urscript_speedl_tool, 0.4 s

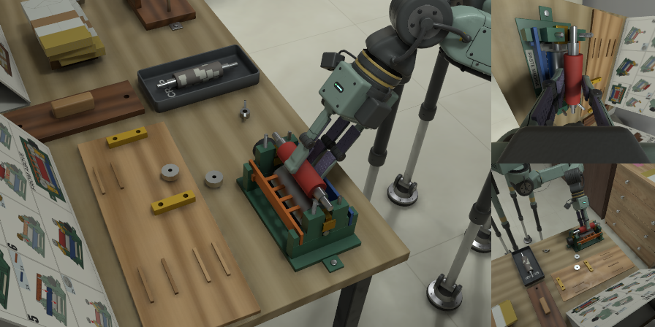R 99 628 615, -52 82 -25, -73 -57 -36, 29. Camera 1514, 2 72 70, 100 -2 0

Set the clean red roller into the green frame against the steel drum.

speedl(in_tool([-0.002, -0.013, 0.018, 0.00, 0.00, 0.00]), a=5)
rq_move(212)
